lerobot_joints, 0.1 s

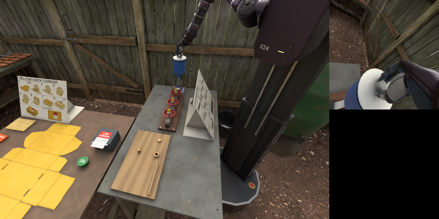R joints 37 118 -107 106 23 -33 140, 91 -623 330, 0 -1 -100, 1 -100 1, 14, tips 13 24 104, 20 51 106, 6 52 105, -9 35 47, -18 35 42. Torso joints 904. Base. Camera 765 279 758, -38 -66 -65, -85 52 -3
{"j1.pos": 37.4, "j2.pos": 117.7, "j3.pos": -106.6, "j4.pos": 106.5, "j5.pos": 23.2, "j6.pos": -33.3, "j7.pos": 139.8, "grip.pos": 18, "thumb_x.pos": 12.6, "thumb_y.pos": 24.4, "thumb_z.pos": 104.2, "index_x.pos": 20.5, "index_y.pos": 51.0, "index_z.pos": 105.6, "middle_x.pos": 5.6, "middle_y.pos": 51.6, "middle_z.pos": 105.5, "ring_x.pos": -8.8, "ring_y.pos": 35.0, "ring_z.pos": 47.0, "little_x.pos": -18.3, "little_y.pos": 34.8, "little_z.pos": 42.5, "t1.pos": 903.9, "forward.pos": 0.0, "left.pos": 0.0, "turn_left.pos": 0.0}

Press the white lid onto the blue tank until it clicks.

{"j1.pos": 38.1, "j2.pos": 117.0, "j3.pos": -107.5, "j4.pos": 106.1, "j5.pos": 22.4, "j6.pos": -33.6, "j7.pos": 140.5, "grip.pos": 1, "thumb_x.pos": 14.1, "thumb_y.pos": 41.9, "thumb_z.pos": 98.3, "index_x.pos": 18.0, "index_y.pos": 41.7, "index_z.pos": 102.6, "middle_x.pos": 4.9, "middle_y.pos": 43.0, "middle_z.pos": 102.2, "ring_x.pos": -8.5, "ring_y.pos": 34.8, "ring_z.pos": 47.3, "little_x.pos": -17.9, "little_y.pos": 34.9, "little_z.pos": 42.4, "t1.pos": 903.9, "forward.pos": 0.0, "left.pos": 0.0, "turn_left.pos": 0.0}
